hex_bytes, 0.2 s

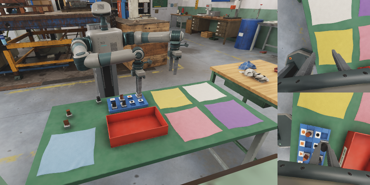R -14 526 911, -1 100 0, 32 0 -95, 21. L 248 466 1097, 0 100 0, 27 0 -96, 63. Base. Camera 653, -1 51 86, 100 3 0

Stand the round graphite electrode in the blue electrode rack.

83C7F6942811804825FFB800800800800800800821800800800
